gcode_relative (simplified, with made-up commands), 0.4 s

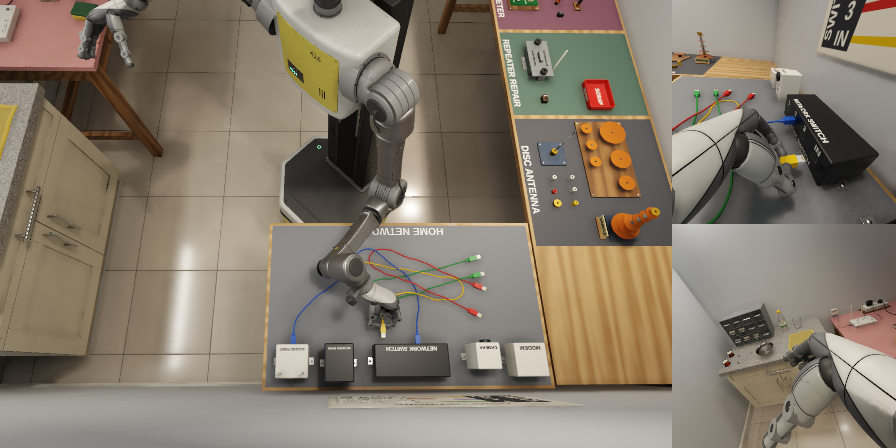R 492 -338 435, 65 42 -63, 48 -87 -8, 104, tips 9 -10 133, 25 112 135, 7 113 135, -11 113 131. L 418 599 35, 46 46 -76, 73 -68 3, 1, tips 18 -39 122, 19 -63 124, 7 -48 68, -11 -47 60. Base. Camera 614 568 1277, -25 -22 -94, -71 71 2

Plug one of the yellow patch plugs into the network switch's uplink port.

T2 G91 G1 X10.2 Y9.9 Z0.2 A0.5 B-0.6 C0.0 S0.0
